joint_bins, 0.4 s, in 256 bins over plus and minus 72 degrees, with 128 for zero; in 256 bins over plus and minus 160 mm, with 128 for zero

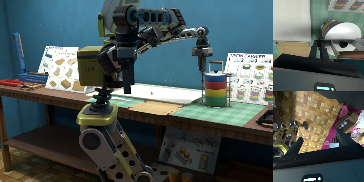R joints 118 12 70 104 60 95 57, 160 -554 1116, 0 0 -100, 0 -100 0, 110. L joints 94 63 -87 85 -89 98 70, 475 388 988, 0 0 -100, 74 -67 0, 12. Torso joints 392. Base. Camera 279 -1590 1349, -9 97 -23, 100 8 -5

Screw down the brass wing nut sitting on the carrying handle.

128 128 128 128 128 128 128 255 129 128 127 128 128 128 36 0 127 128 128 128
